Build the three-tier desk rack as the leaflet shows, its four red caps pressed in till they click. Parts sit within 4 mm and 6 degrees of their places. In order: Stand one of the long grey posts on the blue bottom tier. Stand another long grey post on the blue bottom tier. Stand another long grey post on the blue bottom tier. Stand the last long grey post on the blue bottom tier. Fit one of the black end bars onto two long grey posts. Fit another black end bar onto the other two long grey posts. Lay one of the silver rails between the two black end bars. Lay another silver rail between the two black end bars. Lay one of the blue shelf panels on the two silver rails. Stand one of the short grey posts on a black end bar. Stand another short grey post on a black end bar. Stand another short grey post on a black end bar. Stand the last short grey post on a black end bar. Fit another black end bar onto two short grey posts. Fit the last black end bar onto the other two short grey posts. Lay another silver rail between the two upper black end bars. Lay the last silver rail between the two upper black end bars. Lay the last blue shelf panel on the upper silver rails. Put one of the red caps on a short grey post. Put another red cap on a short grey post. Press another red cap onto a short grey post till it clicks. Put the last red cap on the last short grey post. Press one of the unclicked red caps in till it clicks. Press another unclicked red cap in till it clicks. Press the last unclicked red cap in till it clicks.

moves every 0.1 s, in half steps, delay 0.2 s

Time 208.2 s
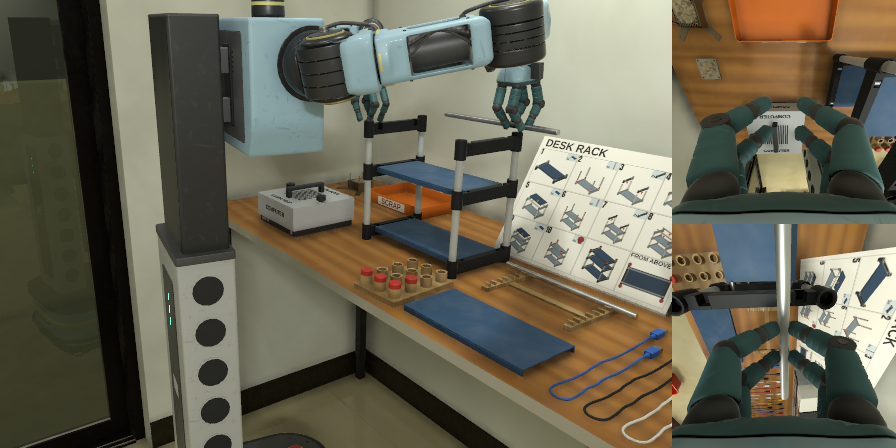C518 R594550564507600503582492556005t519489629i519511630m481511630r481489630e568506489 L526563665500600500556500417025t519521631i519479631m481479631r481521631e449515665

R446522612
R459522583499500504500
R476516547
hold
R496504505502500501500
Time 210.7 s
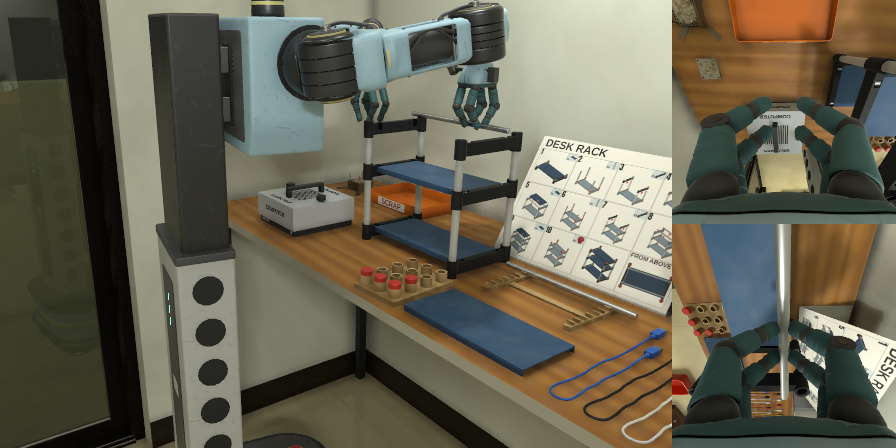C518 R581555593500600501582500557005t519489629i519511630m481511630r481489630e562507518 L526563665500600500556499417025t519521631i519479631m481479631r481521631e449515665

R500512496
R501510492502500501500
R504506489
R504508489500500500500
R503510492499500497500
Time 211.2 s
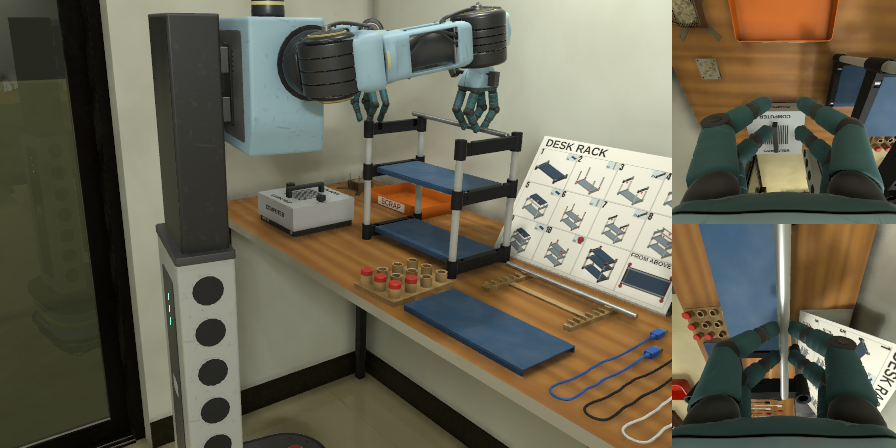C518 R581557593498600503582500557005t519489629i519511630m481511630r481489630e563508517 L526563665500600499556499417025t519521631i519479631m481479631r481521631e449515665

R500512496495500496500
R496514499493500495500
R496514500493500495500
R496514500495500496500
R496514499497500497500
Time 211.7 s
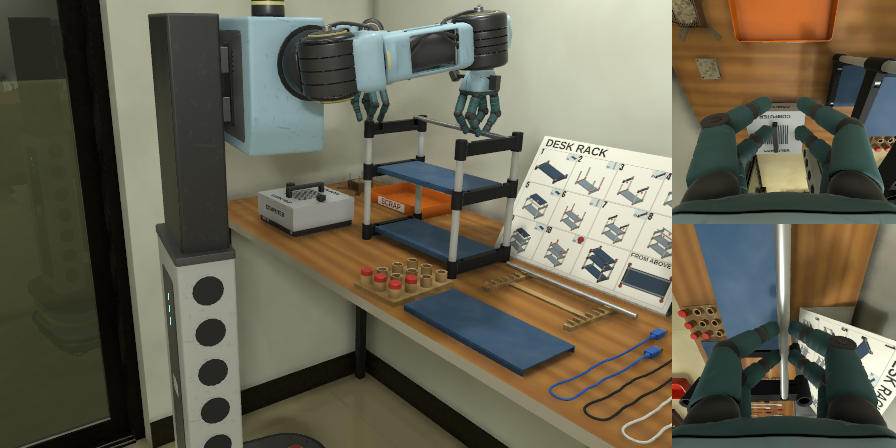C518 R582559592500600501583500556005t519489629i519511630m481511630r481489630e563509517 L526563665500600500556499417025t519521631i519479631m481479631r481521631e449515665

R497512497
R499510497
R500498496
hold
hold
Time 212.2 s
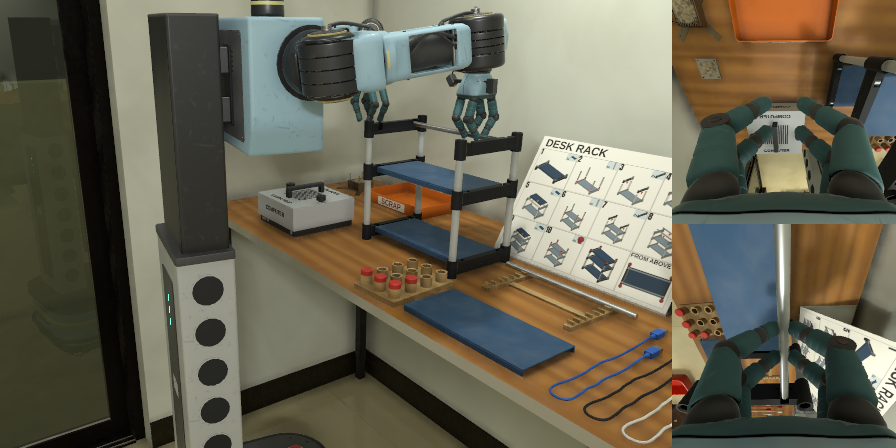C518 R581561593502600499582499557005t519489629i519511630m481511630r481489630e562510518 L526563665501600500556499417025t519521631i519479631m481479631r481521631e449515665

hold
hold
hold
hold
hold
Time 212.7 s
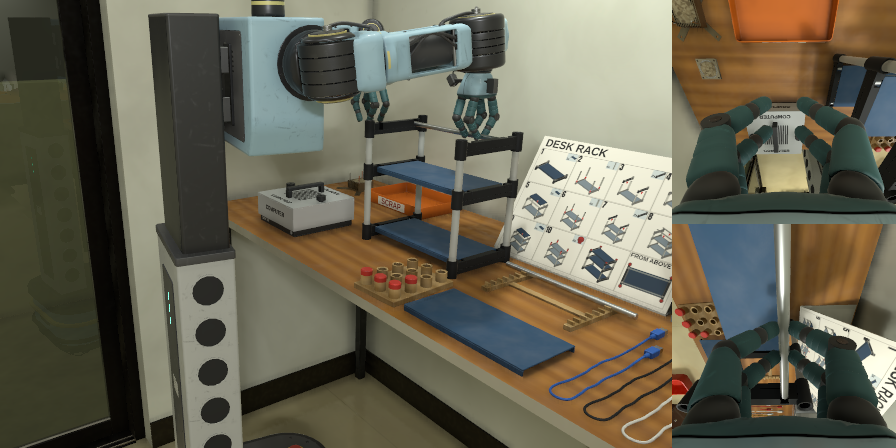C518 R581561593501600499582499557005t519489629i519511630m481511630r481489630e562510518 L526563665500600499556499417025t519521631i519479631m481479631r481521631e449515665

R499500497t500510496i500482492m500483492r500517492
Rt500499500i500499500m500501500r500501500
Rt500498500i500502500m500502500r500498500
Rt500498500i500502500m500502500r500498500
R499500497
hold
